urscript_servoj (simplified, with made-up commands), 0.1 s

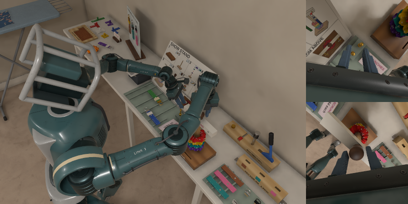R joints 94 -1 -83 44 -91 97 -28, 579 -5 1056, -2 2 -100, 96 -28 -3, 43. L joints 63 45 -70 84 -104 58 -10, 590 206 908, 37 -35 -86, -69 -72 0, 28. Torso joints 430. Base. Camera 134 -652 1932, 22 65 -72, 95 -32 -1
right: servoj([1.6332, -0.0101, -1.4538, 0.7749, -1.5805, 1.6961, -0.4919])
right: rq_move(156)
left: servoj([1.0928, 0.7895, -1.2174, 1.4609, -1.8149, 1.0138, -0.1699])
left: rq_move(191)
set_torso([0.430])
set_base([0.000, 0.000, 0.0000])

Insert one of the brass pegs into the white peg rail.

right: servoj([1.6344, -0.0089, -1.4576, 0.7829, -1.5839, 1.6932, -0.5732])
set_base([0.000, 0.000, 0.0001])
